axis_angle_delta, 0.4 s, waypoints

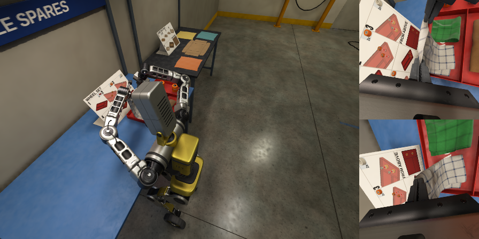R 469 -395 222, 46 -6 -89, -89 -2 -46, 2. L 469 -265 221, 36 -57 -74, -90 -2 -43, 3. Base. Camera -219 475 1005, 25 -63 -74, -93 -37 0

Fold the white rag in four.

right position: -3.1 0.4 6.3; rotation: -0.36 -0.91 -0.19 1.3; gripper: 0.0
left position: -3.1 0.4 6.3; rotation: -0.07 1.00 0.03 0.8; gripper: 0.5
base: 0.0 0.0 0.0
